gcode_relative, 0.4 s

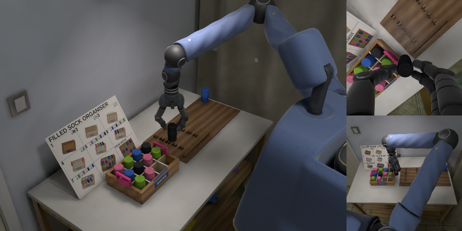R 688 -18 989, 0 -1 -100, -57 -82 1, 36, tips 0 -29 176, 15 30 178, -15 29 178. Base. Camera -331 873 1960, 62 -55 -56, -66 -75 0

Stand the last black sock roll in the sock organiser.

G91 G1 X-34.1 Y85.0 Z-0.6 A0.0 B0.0 C0.0 S21.1
